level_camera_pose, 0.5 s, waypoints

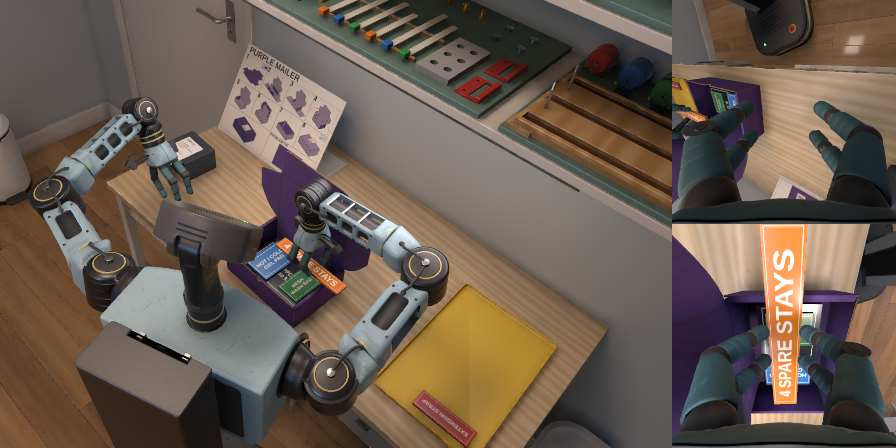R 28 1113 909, 1 100 -1, -69 0 -72, 30, tips 19 -22 131, 19 24 131, -19 24 131, -19 -22 131. L -329 1084 1100, 36 86 -36, -62 51 60, 61, tips 19 39 131, 19 -38 131, -19 -38 131, -19 38 131. Base. Camera 2031, 6 73 68, 100 -8 0
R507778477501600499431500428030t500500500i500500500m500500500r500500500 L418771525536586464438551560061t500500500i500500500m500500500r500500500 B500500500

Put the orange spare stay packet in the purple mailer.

R492778491500600500431500428015t500506499i500490497m500490498r500510498 Lr500499500
